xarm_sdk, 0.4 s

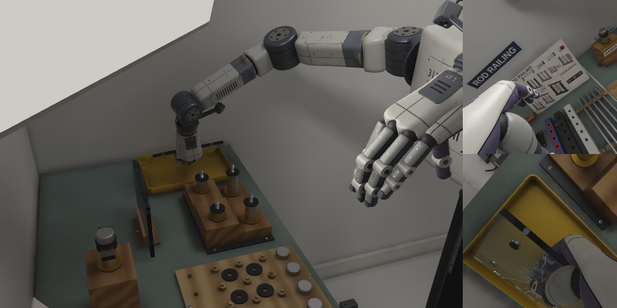R 547 -567 863, 4 -80 -59, -11 58 -80, 5, tips 15 37 124, 21 57 125, 3 57 125, -12 56 121, -29 55 110. L 461 304 1291, 0 0 -100, -100 0 0, 96, tips 15 12 123, 21 -106 124, 4 -106 125, -13 -107 122, -28 -104 102. Base. Camera 798 692 1596, -26 -83 -50, -96 30 0
right.set_servo_cartesian([546.8, -567.2, 863.3, -126.4, -3.8, -174.1])
right.set_gripper_position(42)
right.move_thumb(14.6, 37.3, 124.2)
right.move_index(20.5, 57.4, 125.3)
right.move_middle(3.2, 56.7, 125.4)
right.move_ring(-12.1, 56.4, 121.3)
right.move_little(-28.6, 55.0, 109.7)
left.set_servo_cartesian([461.0, 304.4, 1291.2, 179.9, 0.0, -90.0])
left.set_gripper_position(850)
left.move_thumb(15.1, 12.0, 123.1)
left.move_index(21.1, -105.7, 124.2)
left.move_middle(4.0, -106.2, 125.3)
left.move_ring(-12.5, -106.9, 121.5)
left.move_little(-28.1, -104.4, 102.2)
base.move(0.0, 0.0, 0.0)

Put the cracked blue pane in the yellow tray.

right.set_servo_cartesian([546.6, -566.2, 857.4, -126.3, -3.5, -173.9])
right.set_gripper_position(56)
right.move_thumb(14.7, 35.3, 124.2)
right.move_index(20.8, 59.9, 125.4)
right.move_middle(3.3, 58.8, 125.5)
right.move_ring(-12.2, 58.8, 121.2)
right.move_little(-28.5, 56.8, 109.6)
left.set_servo_cartesian([459.7, 305.5, 1291.2, 180.0, -0.1, -90.0])
base.move(0.0, 0.1, 0.0)
